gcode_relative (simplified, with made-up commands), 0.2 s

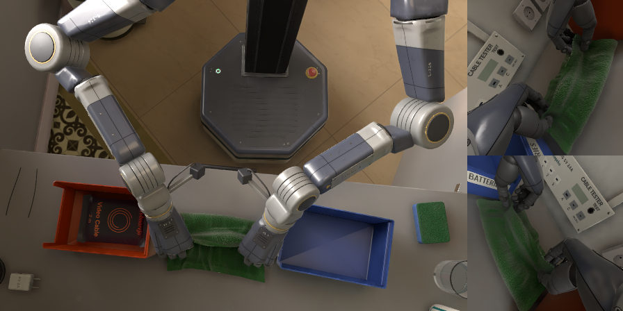R 563 -229 51, 10 -7 -99, 89 46 6, 0, tips 17 41 122, 21 56 125, 4 56 124, -12 54 122, -28 56 109. L 577 -60 50, 11 5 -99, -81 58 -5, 2, tips 16 -40 123, 21 -57 125, 4 -57 124, -13 -52 122, -27 -54 109. Camera 562 -104 1067, -18 -1 -98, -2 100 0

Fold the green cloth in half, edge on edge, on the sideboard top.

T1 G91 G1 X-10.6 Y-0.9 Z19.2 A-0.4 B-1.3 C0.4 S0.0
T1 M100 (little) -0.2 -1.7 0.0
T2 G91 G1 X-10.1 Y2.2 Z19.2 A-0.2 B-1.3 C-0.9 S0.0
T2 M100 (middle) -0.1 1.0 0.8
